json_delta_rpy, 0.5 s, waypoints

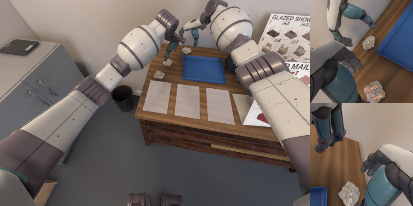R 1040 -206 862, 12 -10 -99, 64 77 0, 92, tips 22 2 153, 30 114 154, 6 114 154. L 907 -74 863, 7 14 -99, -88 47 0, 89, tips 21 -3 154, 30 -113 155, 6 -113 154. Base. Camera 216 2 1344, 54 2 -84, 3 -100 0

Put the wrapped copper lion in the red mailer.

{"right": {"position": {"x": 1.1, "y": 0.6, "z": -61.3}, "rotation": {"roll": 0.0, "pitch": 0.0, "yaw": -2.0}, "thumb": {"thumb_x": -0.1, "thumb_y": 0.3, "thumb_z": 0.0}, "index": {"index_x": 0.0, "index_y": -0.3, "index_z": 0.0}, "middle": {"middle_x": 0.0, "middle_y": -0.5, "middle_z": 0.0}}, "left": {"position": {"x": 0.9, "y": 1.6, "z": -60.4}, "rotation": {"roll": 0.0, "pitch": -0.1, "yaw": 0.0}, "grip": 0.74, "thumb": {"thumb_x": 0.0, "thumb_y": -0.8, "thumb_z": 0.0}, "index": {"index_x": 0.0, "index_y": 1.0, "index_z": 0.0}, "middle": {"middle_x": -0.2, "middle_y": 0.5, "middle_z": 0.0}}, "base": {"forward": 0.0, "left": 0.1, "turn_left": 0.0}}
